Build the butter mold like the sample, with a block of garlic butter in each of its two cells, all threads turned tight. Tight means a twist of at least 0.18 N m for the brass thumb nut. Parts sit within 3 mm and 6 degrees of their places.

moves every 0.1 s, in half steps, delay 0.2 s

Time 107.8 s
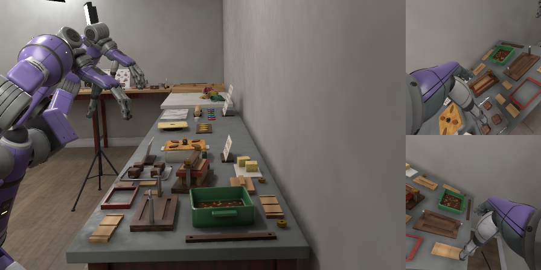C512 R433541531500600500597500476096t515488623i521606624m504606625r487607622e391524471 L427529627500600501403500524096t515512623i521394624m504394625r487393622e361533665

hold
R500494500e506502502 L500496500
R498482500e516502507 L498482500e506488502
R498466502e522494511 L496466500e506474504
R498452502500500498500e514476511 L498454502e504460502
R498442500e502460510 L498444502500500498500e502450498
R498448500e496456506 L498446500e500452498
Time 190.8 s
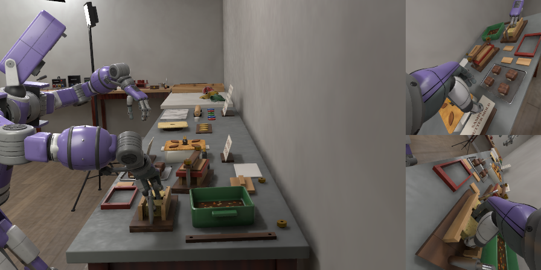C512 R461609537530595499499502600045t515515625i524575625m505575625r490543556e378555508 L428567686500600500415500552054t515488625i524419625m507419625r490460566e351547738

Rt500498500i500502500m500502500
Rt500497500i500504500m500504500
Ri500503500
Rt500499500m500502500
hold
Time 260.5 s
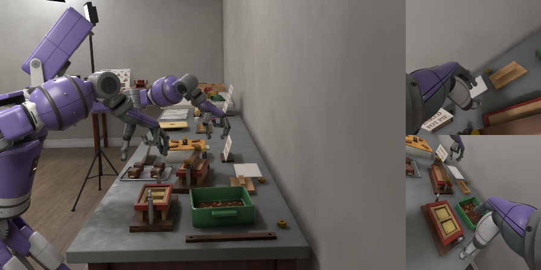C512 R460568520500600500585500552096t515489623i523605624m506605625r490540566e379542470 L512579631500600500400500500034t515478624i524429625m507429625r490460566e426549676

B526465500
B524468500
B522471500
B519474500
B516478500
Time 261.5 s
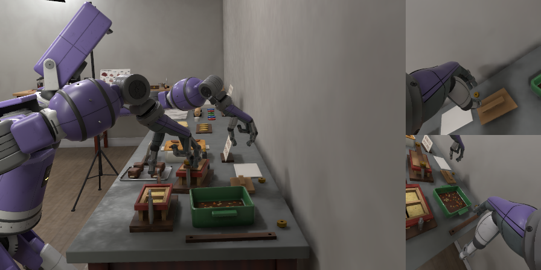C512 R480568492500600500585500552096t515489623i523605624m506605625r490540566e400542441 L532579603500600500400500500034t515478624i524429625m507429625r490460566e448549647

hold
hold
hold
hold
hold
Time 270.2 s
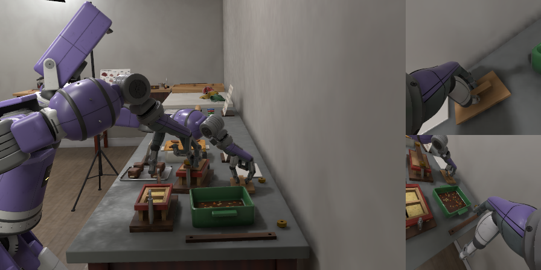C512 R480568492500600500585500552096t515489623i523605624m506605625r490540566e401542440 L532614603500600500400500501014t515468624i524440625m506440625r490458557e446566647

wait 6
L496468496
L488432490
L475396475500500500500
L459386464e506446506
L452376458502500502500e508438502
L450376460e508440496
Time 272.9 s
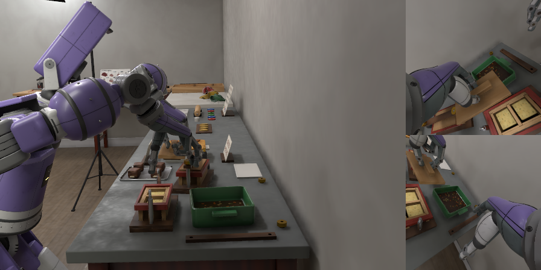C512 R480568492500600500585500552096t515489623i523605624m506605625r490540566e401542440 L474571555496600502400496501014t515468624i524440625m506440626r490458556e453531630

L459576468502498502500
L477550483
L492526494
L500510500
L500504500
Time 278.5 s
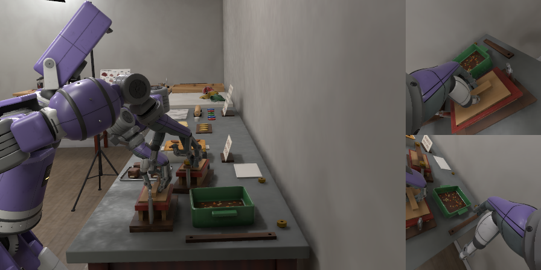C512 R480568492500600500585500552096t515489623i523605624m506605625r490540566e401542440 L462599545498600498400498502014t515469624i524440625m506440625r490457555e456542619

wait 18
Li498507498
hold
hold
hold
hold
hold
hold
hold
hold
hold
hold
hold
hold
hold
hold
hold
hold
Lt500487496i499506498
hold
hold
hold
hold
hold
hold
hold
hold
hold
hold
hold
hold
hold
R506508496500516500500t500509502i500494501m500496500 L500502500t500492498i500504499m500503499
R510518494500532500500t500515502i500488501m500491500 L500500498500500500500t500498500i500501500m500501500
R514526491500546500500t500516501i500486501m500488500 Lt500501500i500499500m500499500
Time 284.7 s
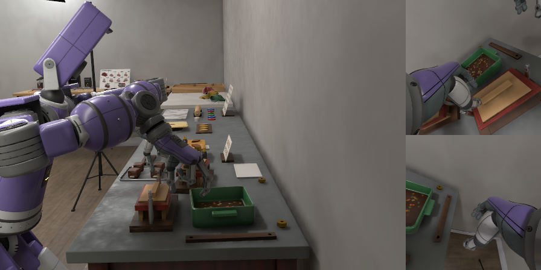C512 R489582486499600500592501462064t515509625i523589626m506588625r490540566e411544444 L465587560499600499401499511028t515475624i523433625m506432625r490458561e451536638

R519532487500560500500 L528464635500524500500r500501502e385510631
R518530489500560500500 L528464637500522498500
R518532489498560500500 L528466637500522498500
R521534487498560500500 L528466637502524500500
R520532489500558500500 L531464633502524500500
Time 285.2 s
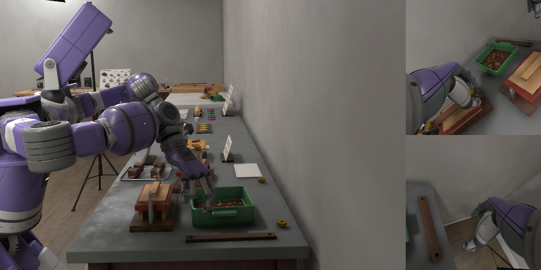C512 R494590484500600501560500420065t515507625i523587626m506587625r490540566e423545451 L471578594499600499405500531028t515475624i524432625m506432625r490460566e425538674

R518530489500554500500e542504538 L527468625500522498500
R514526491500548500500e535490533 L523474611500518498500
R510516492500536500500e527486527 L517480581502514498500
R508512494500524500500e515492517 L512486555502510500500
R504506496500512500500e508496508 L505494524502506500500
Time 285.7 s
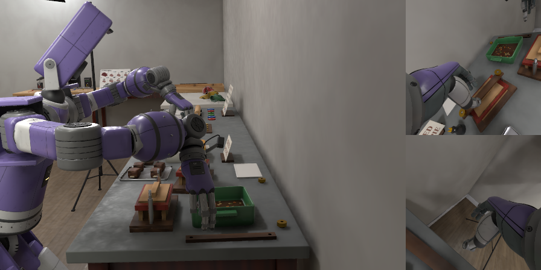C512 R499598481500600500515500401065t515507625i523587626m506587625r490540566e435546461 L478569627500600499413500549028t515475624i524432625m506432625r490460566e402542686

L502498508
R500500500
hold
B500501500
B504505500
B511513500
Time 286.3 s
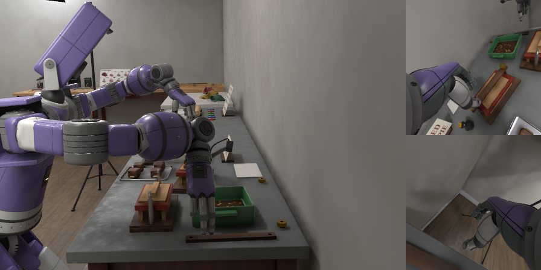C512 R500600480500600500503500400065t515507625i523587626m506587625r490540566e437545463 L479568635500600500415500553028t515475624i524432625m506432625r490460566e401543687

B519521500
B525527501
B527530501
B526529500
B520523500
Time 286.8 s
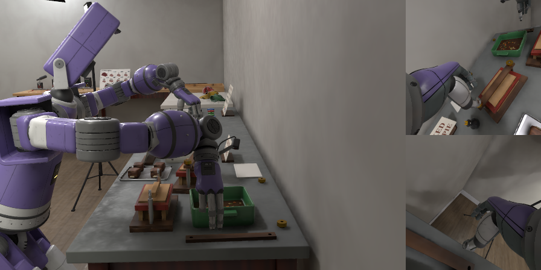C512 R504600486500600501503501400065t515507625i523587626m506587625r490540566e443545470 L484567640500600500415500553028t515475624i524432625m506432625r490460566e407543694

B513515500
hold
hold
hold
hold
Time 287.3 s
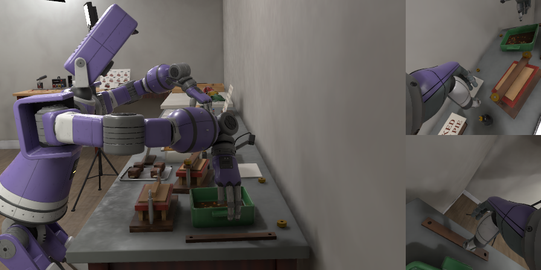C512 R516600499500600500503500400065t515507625i523587626m506587625r490540566e453545481 L495568653500600500415500553028t515475624i524432625m506432625r490460566e416543705

hold
hold
hold
R500506498
R500532498
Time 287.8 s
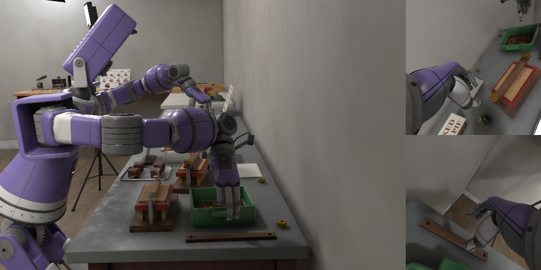C512 R515600498500600500503500400065t515507625i523587626m506587625r490540566e452545481 L495568652500600500415500553028t515475624i524432625m506432625r490460566e416543704

R500558500
R498554500
R500532500
R500510500
hold
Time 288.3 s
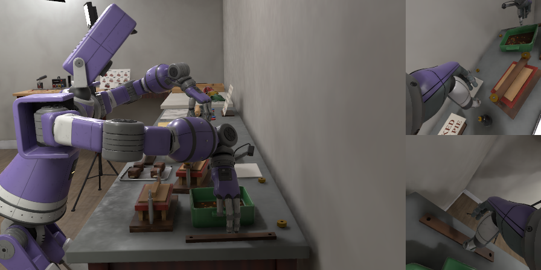C512 R515608498500600500503500400065t515507625i523587626m506587625r490540566e453549481 L495568652500600500415500553028t515475624i524432625m506432625r490460566e416543704

hold
hold
R500520502
R500540502
R500544502498500500500
R500532502
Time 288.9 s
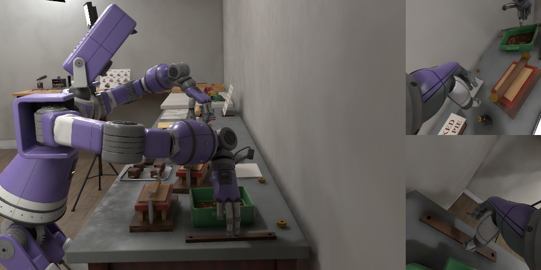C512 R515611498500600500503500400065t515507625i523587626m506587625r490540566e453550481 L495568652500600500415500553028t515475624i524432625m506432625r490460566e416543704

R500520502
R500512500
R500506498
hold
R500500500
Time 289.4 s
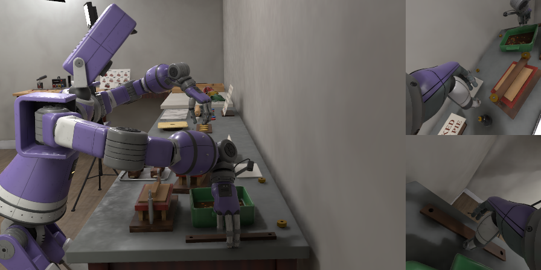C512 R515618498500600500503500400065t515507625i523587626m506587625r490540566e454554482 L495568652500600500415500553028t515475624i524432625m506432625r490460566e416543704

Rt500502500i500499500m500497500
Rt500504500i500496500m500495500
Rm500495500
Rt500504500i500496500m500495500
Rt500504500i500496500m500495500
Rt500504500i500496500m500495500
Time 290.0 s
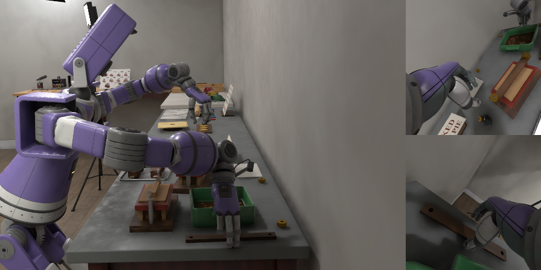C512 R515619498500600500503500400060t515509625i523584626m506583625r490540566e453554482 L495568652500600500415500553028t515475624i524432625m506432625r490460566e416543704

Rt500504500i500496500m500495500
Rt500504500i500495500m500495500
Rt500504500i500495500m500495500
Rt500504500i500494500m500495500
Rt500505500i500494500m500495500
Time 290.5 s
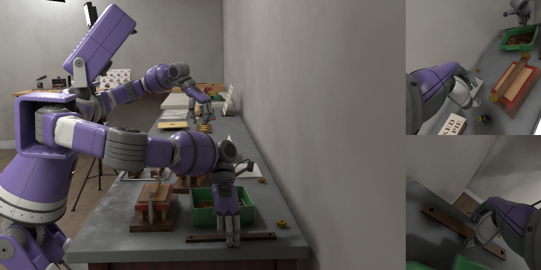C512 R515618498500600500503500400050t515512625i523578626m506575625r490540566e453554482 L495568652500600500415500553028t515475624i524432625m506432625r490460566e416543704

Rt500505500i500494500m500495500
Rt500505500i500494500m500495500
Rt500506500i500494500m500495500
Rt500506500i500494500m500495500
Rt500507500i500494500m500495500
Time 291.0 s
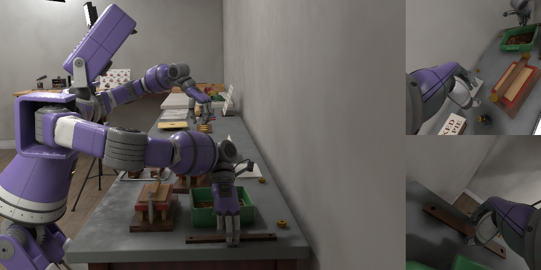C512 R515618498500600500503500400037t515517625i523570626m506568625r490540566e453554482 L495568652500600500415500553028t515475624i524432625m506432625r490460566e416543704

Rt500507500i500494500m500495500
Rt500507500i500494500m500495500
Ri500494500m500495500
Rt500506499i500498499m500499499
Rt501511497i500497498m500498498r500500498
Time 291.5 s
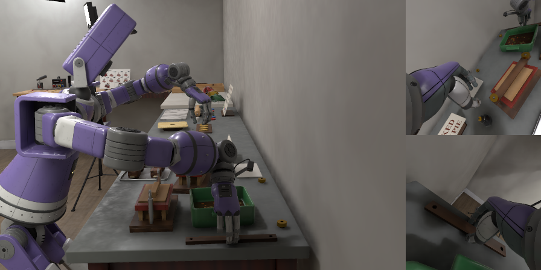C512 R515618498500600500503500400024t515522625i523561626m506561626r490540566e453554482 L495568652500600500415500553028t515475624i524432625m506432625r490460566e416543704

Rt501516496i499495497m500496497r500500497
Ri499494498m500494498
Ri499493498r500500497
Rr500500497
Rm499494497
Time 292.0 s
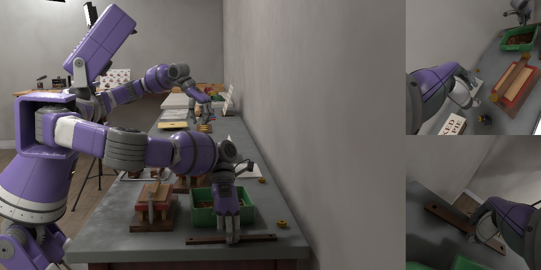C512 R515618498500600500503500400022t515524625i524561626m507561625r490540564e453554482 L495568652500600500415500553028t515475624i524432625m506432625r490460566e416543704

Rr500500497
R500496500e500490500
R500472500500494500500r500501497
R500442500500484500500
R500424500500464500500
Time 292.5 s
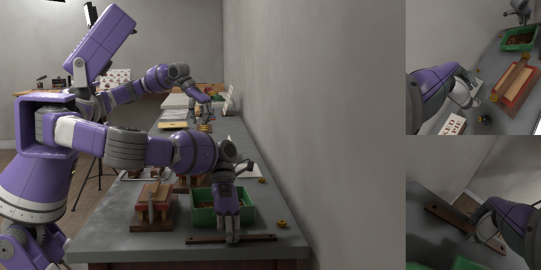C512 R515618498500600500504500400021t515524625i524561626m506561625r490540559e454554482 L495567652500600500415500553028t515475624i524432625m506432625r490460566e416542704

R500418500500446500500m500494498r500501498
R500416500500436500500
R500418500500434500500e452462460
R500418500500434500500r500501499e450464462
R500418500500434502500
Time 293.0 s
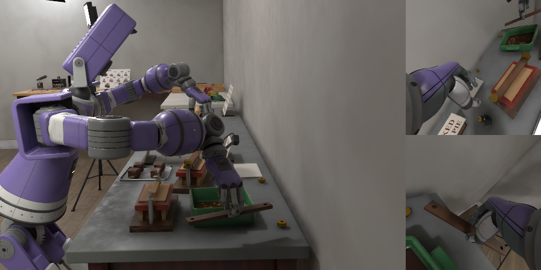C512 R515600498500600500537500407021t515524625i524561626m506561625r490542557e446546475 L495568652500600500415500553028t515475624i524432625m506432625r490460566e416542704

R500418500500434502500
R500414498500432500500
R498418500500434500500
R500416500500432500500
R500420502500434500500
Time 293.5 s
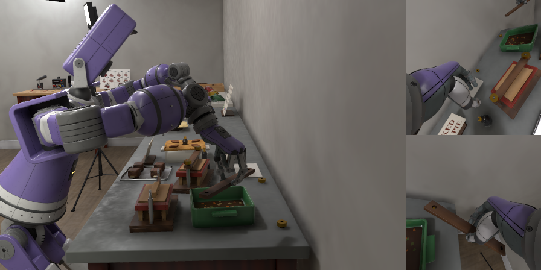C512 R515579498500600499583500444021t515524625i524561626m506561625r490543556e434539466 L495568652500600500415500553028t515475624i524432625m506432625r490460566e416543704

R496424502500434500500e478480493
R490432508498434500500
R483440513498434500500
R473454523500434500500t502514497
R465464531500432500500
